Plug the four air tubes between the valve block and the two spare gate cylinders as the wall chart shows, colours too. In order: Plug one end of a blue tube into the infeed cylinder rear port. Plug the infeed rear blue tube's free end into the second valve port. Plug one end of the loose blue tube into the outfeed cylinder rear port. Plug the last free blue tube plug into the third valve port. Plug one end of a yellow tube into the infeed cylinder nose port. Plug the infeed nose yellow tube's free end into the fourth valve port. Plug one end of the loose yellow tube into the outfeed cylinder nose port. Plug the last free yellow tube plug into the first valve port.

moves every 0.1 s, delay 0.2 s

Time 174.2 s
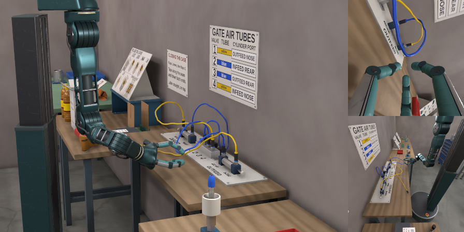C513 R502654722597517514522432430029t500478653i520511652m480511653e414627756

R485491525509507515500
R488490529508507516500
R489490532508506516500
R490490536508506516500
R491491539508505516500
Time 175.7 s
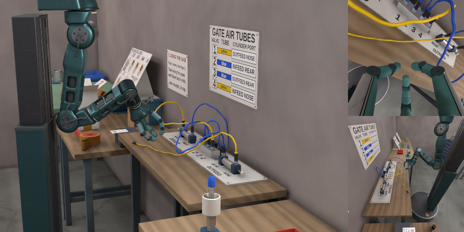C513 R479646779553584506532486406029t500478653i520511652m480511653e395626758

R475507549506504509500
R474507548507504508500
R473508547508504507500
R473509546508504507500
R472510546508504506500
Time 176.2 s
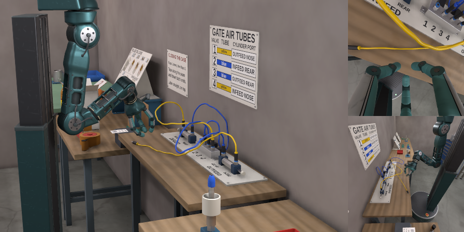C513 R466649804539592510526499403029t500478653i520511652m480511653e399626750

R472510545508504506500
R474511542508503505500
R478511536507503505500
R484513527505502504500
R490514517504501502500
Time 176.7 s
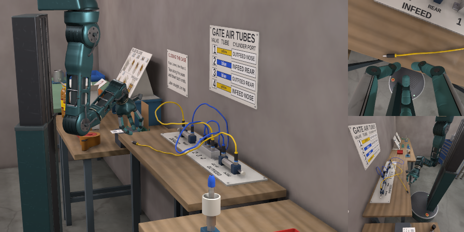C513 R452654827530593519518514403029t500478653i520511652m480511653e405626747

R496510508
hold
R500500500
hold
hold
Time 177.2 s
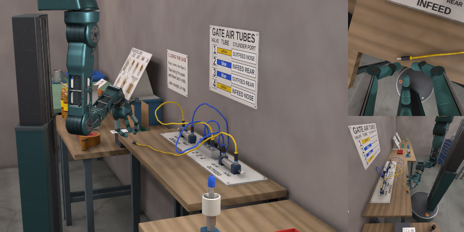C513 R447659836528593524516520403029t500478653i520511652m480511653e407627748

R504504504497499505500
R509508507494498509500
R513510511491496512500
R513511512490496513500
R513512511490496513500
R510513509491497512500
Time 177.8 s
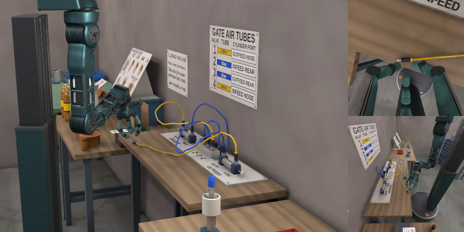C513 R450662838517597518516515403029t500478653i520511652m480511653e411627756

R507515506493498510500
R503516503495499507500
R501515500497500503500
R500512500
hold
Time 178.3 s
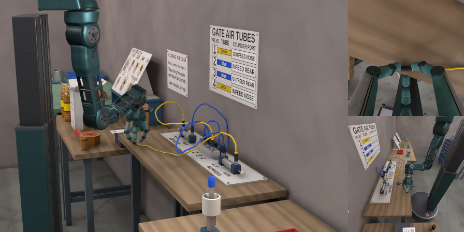C513 R454669842498600504519505402029t500478653i520511652m480511653e421626770

R500502500500500500500
Rm501500500
hold
Rt500503500i498499501m503498500
Rt500506500i497498501m505497500
R499502500
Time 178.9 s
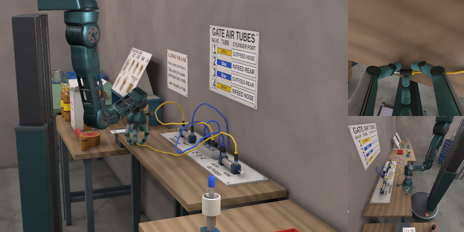C513 R454672842497600503519504402028t500478653i519511652m480511653e421626770

Rt500506500i495497500m505497500
Rt500501500i495497500m501499500
Ri495497500
Rt500508496i492495496m510494495
Rt500523488i476486484m527484482
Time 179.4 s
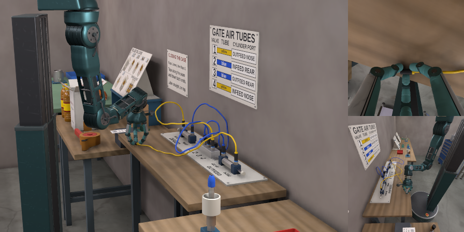C513 R454672842497600503519504402019t500483653i515509653m484509653e421626770

Rt500533478i464479467m540477465
Rt500531477i463479464m544475457
R500502499t500526480m543475459
Ri468482467
Rt500524481
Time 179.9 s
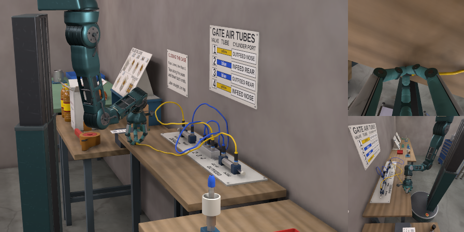C513 R454672842497600503519504402005t500494648i507504649m484509653e421626770

hold
hold
hold
R501490499500499499500
R503479498499498497500
R509476496498496493500
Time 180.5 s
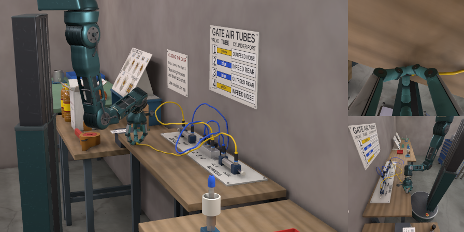C513 R454672842497600503519504402004t500495648i506504649m484509653e421626770

R514483493497494489500
R518489492497492485500
R519493491496491484500
R519494490496491484500
R519495490496491484500
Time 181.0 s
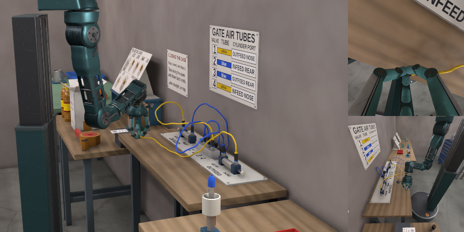C513 R459663839511599500527497404004t500495648i506504649m484510653e421626771

R519495490496491483500
R520495490495491483500
R520495490496491484500
R520495491496491484500
R520496490496491484500
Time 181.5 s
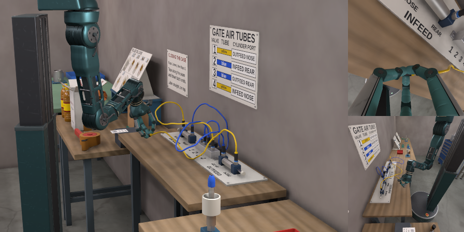C513 R470660834540592497539480410004t500495647i506504649m484509653e419627769

R520496490496491483500
R520495490496491483500
R520495490496491484500
R520495490496491484500
R520496489496491484500
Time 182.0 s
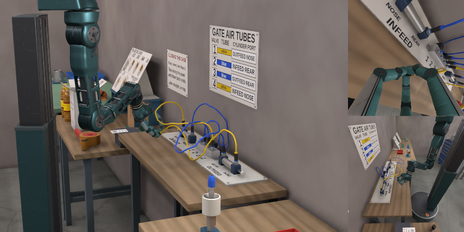C513 R481658829564576499544461419004t500495647i506504649m484509653e416627764

R520496490496491483500
R520496490496491483500
R520496489496491484500
R521496489496491484500
R521496490496491484500
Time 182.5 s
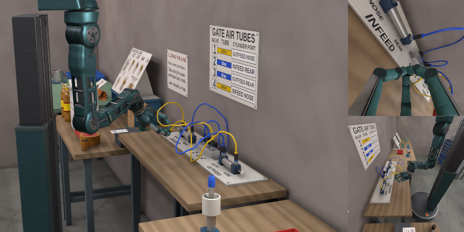C513 R492655824583555506543443430004t500495647i506504649m484510653e412627758

R521496490496491484500
R520496489496491484500
R521496489496491483500
R521496490496491483500
R521496490496491484500
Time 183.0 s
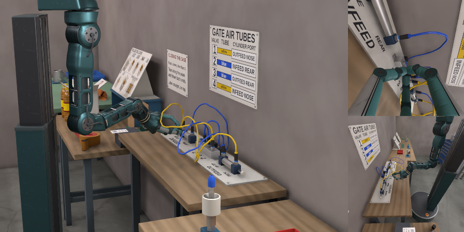C513 R503652819594531517535427441004t500495647i506504649m484510653e407627754

R519496491497492485500
R517496491497492487500
R514497493497494489500
R511497495498495491500
R506499497
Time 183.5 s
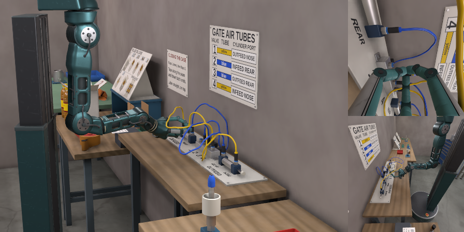C513 R513649814595507530522416450004t500495647i506504649m484510653e405627754

hold
hold
hold
hold
hold
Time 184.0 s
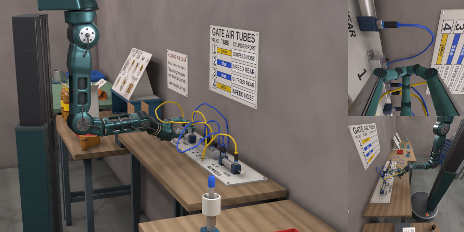C513 R516648813594500534517414453004t500495647i506504649m484510653e406627755

hold
hold
R504500502500500501500
R509501504500500502500
R514501505500500503500
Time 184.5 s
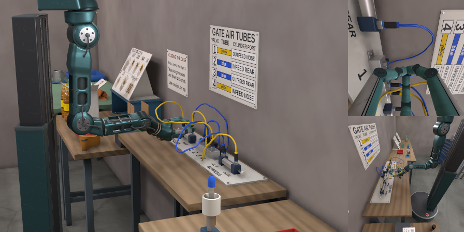C513 R516648813594500534517414453004t500495647i506504649m484510653e406627755

R516502506500500504500
R516504507500500504500
R515506506500500504500
R511509504
R505511502
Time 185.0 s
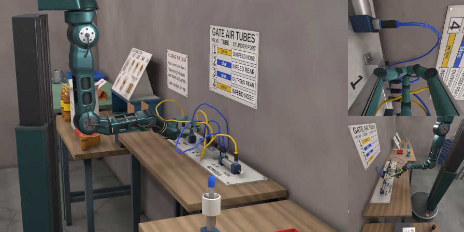C513 R522650815594505534522415453004t500495647i506504649m484510653e413627759

R501511500500500501500
R500508500
R500506500
R500505500
hold
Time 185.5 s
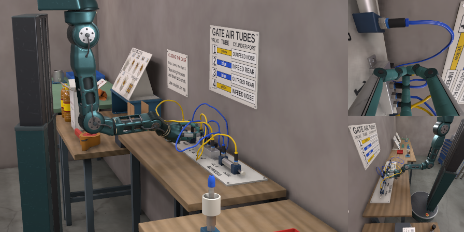C513 R525655816594507534524415452004t500495647i506504649m484510653e416627760

hold
hold
R500505500499500501500
R499509499499500502500
R498511499499500503500
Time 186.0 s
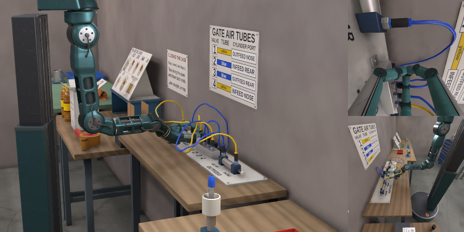C513 R525655816594507534524415452004t500495647i506504649m483510653e416627761

R498513499499500503500
R498513499499500504500
R497515499
R497517499498500504500
R496519498498500505500
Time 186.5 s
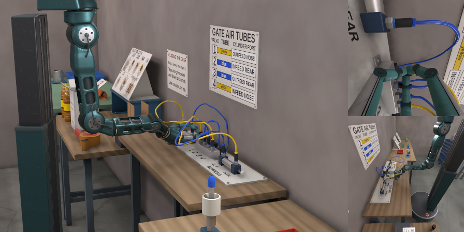C513 R525657816594508534525415453004t500495647i506504649m483510653e417627761

R496517498
R495518498499499505500
hold
hold
R497511499500500502500
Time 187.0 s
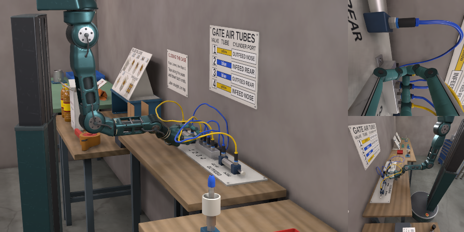C513 R525658816594509534525415453004t500495647i506504649m483510653e417627761

R498505500501501499500
R499500500
R500497500500500500500
R500496500
R499497500
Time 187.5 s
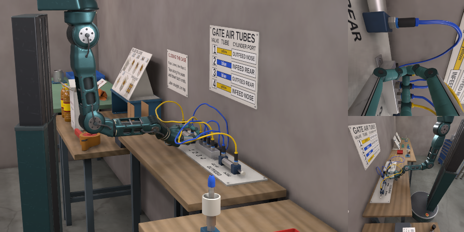C513 R525658816594507534524415453004t500495647i506504649m483510653e417627761

R499500500
R499503500
R499504500
hold
hold
